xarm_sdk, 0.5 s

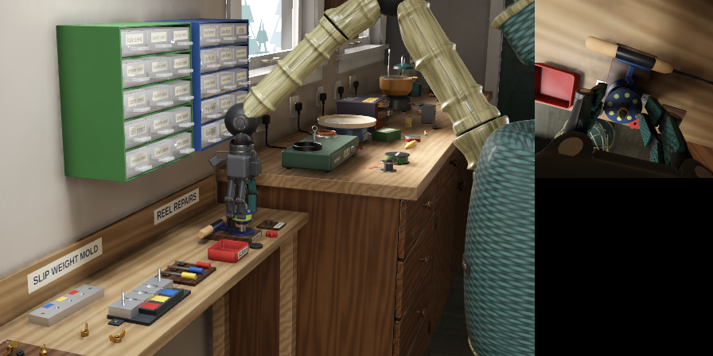R 692 -393 81, 0 0 -100, -31 -95 0, 64. Camera 536 1450 606, 5 -97 -23, -100 -5 1
arm.set_servo_cartesian([692.1, -392.9, 81.4, 179.8, -0.3, -17.9])
arm.set_gripper_position(483)

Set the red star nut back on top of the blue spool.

arm.set_servo_cartesian([663.1, -402.1, 124.1, 179.5, -0.6, -13.2])
